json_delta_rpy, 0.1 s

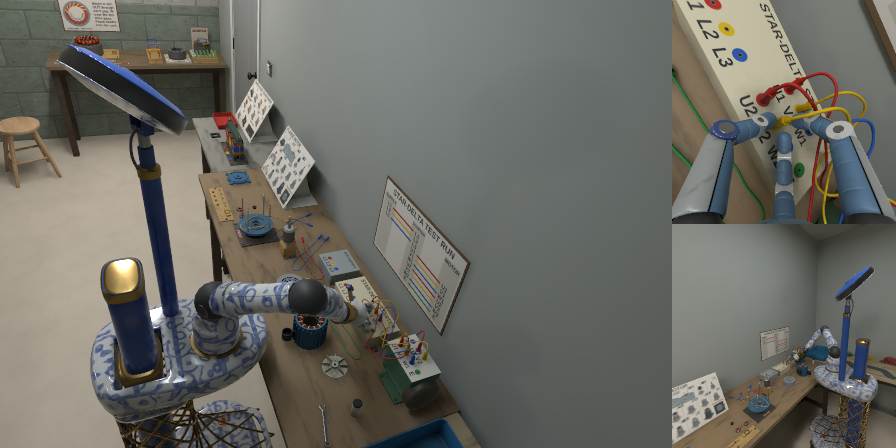R 599 7 85, 67 37 -65, 59 -79 15, 19, tips 0 -19 147, 15 10 147, -14 9 146. Base. Camera -62 -924 1302, 37 71 -59, 92 -39 11

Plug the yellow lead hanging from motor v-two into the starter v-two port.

{"arm": {"position": {"x": 0.7, "y": 0.4, "z": 1.4}, "rotation": {"roll": -3.5, "pitch": 5.3, "yaw": 0.6}, "grip": 0.15}}
